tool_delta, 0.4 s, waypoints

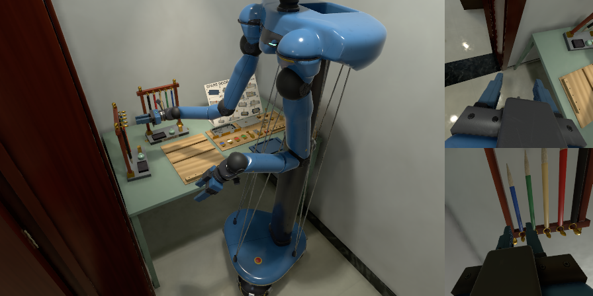R -485 796 1293, -94 1 -35, 35 0 -94, 28. L -100 788 737, -66 75 9, 0 -11 99, 62. Base. Camera 1851, -1 61 79, 100 1 0

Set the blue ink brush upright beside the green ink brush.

R501500432500499500500 L500500500500500500499 B500500500
